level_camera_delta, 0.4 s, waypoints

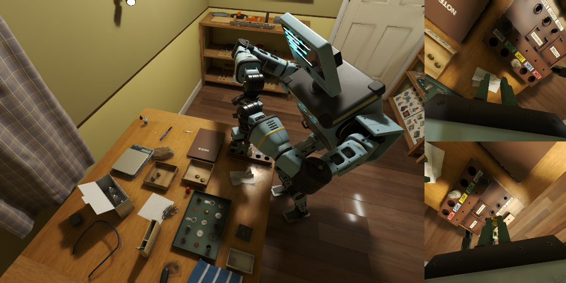R 172 696 811, -1 100 0, -59 -1 80, 11. L 136 723 643, -1 100 0, 98 1 21, 24. Base. Camera 843, 0 72 69, 100 0 0

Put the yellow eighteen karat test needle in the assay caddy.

R522536433499488500497 L475500358500457499500 B500500500
